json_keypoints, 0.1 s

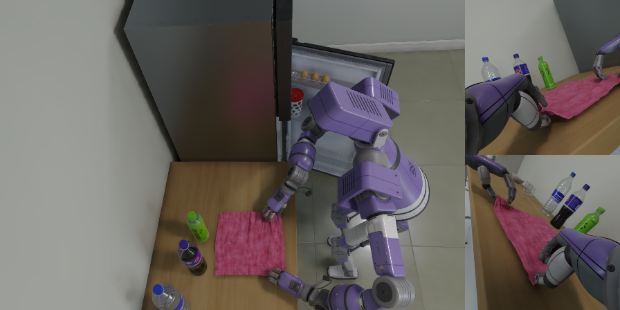R 392 145 874, 17 19 -97, 66 71 26, 26, tips 15 27 123, 21 69 125, 4 68 125, -12 67 122. L 354 395 883, 53 -41 -74, -77 12 -62, 18, tips 15 -31 124, 21 -64 126, 4 -63 125, -13 -63 122. Camera 285 829 2410, 18 -53 -83, -98 -15 -12
{"right": {"points": [371.1, 122.2, 990.0, 376.7, 128.7, 868.2, 406.9, 161.3, 879.9], "thumb": [15.1, 27.1, 123.4], "index": [21.1, 68.7, 125.0], "middle": [3.6, 67.5, 125.3], "ring": [-12.1, 66.6, 122.0]}, "left": {"points": [290.5, 443.8, 971.9, 339.6, 397.1, 871.0, 369.3, 392.7, 894.8], "thumb": [14.9, -30.6, 124.1], "index": [21.3, -64.2, 125.6], "middle": [4.0, -63.5, 125.3], "ring": [-12.8, -62.9, 121.8]}}

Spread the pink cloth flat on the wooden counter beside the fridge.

{"right": {"points": [363.5, 117.0, 989.5, 371.7, 126.1, 868.1, 400.0, 156.7, 880.1], "thumb": [15.1, 29.1, 123.4], "index": [21.1, 66.7, 125.0], "middle": [3.6, 65.5, 125.3], "ring": [-12.1, 63.6, 122.0]}, "left": {"points": [290.6, 443.8, 971.9, 334.4, 398.0, 866.7, 374.8, 391.9, 899.1], "thumb": [14.9, -23.6, 124.1], "index": [21.3, -70.2, 125.6], "middle": [4.0, -69.5, 125.3], "ring": [-12.8, -69.9, 121.8]}}
